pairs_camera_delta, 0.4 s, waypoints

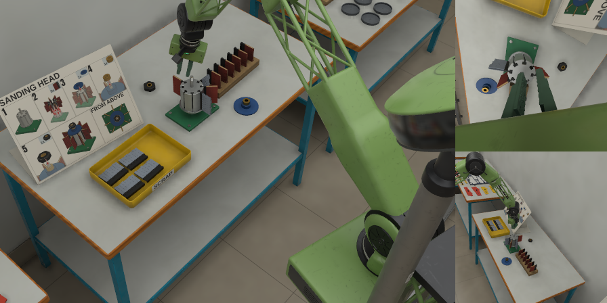R -147 -256 1940, -20 62 76, -96 -27 -4, 20. Base. Camera 1506, 3 -65 -76

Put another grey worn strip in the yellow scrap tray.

position x=+59 y=-23 z=+76 rotation rx=-4.1 ry=+21.9 rz=+13.3 | base forward=+0 left=+0 turn_left=+0.0
